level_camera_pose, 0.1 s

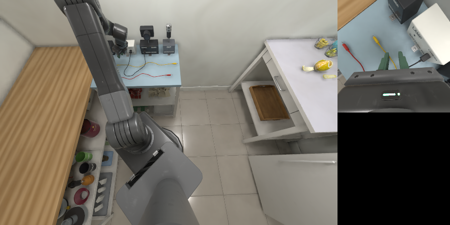R -377 638 744, -41 88 23, 49 0 87, 26. Base. Camera 720, 0 93 38, 100 0 0
R406660436459588523549500587026 B500500500

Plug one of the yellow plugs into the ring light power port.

R399660434456588516534500594026
